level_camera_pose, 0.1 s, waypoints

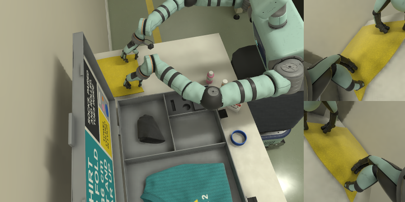R -182 1007 840, -1 100 0, -96 -1 -29, 33, tips 12 16 104, 18 62 105, 4 62 105. L -159 1005 675, -1 100 1, 100 1 1, 34, tips 12 -16 104, 18 -62 105, 3 -62 105. Base. Camera 1024, -6 86 50, 100 7 0
R454752460499600500404499471033t500500500i500500500m500500500 L460751419499600501600501501034t500500500i500500500m500500500 B500500500

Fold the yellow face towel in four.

R454753460498600499404498472033 L460752419498600500600502501034m500499500
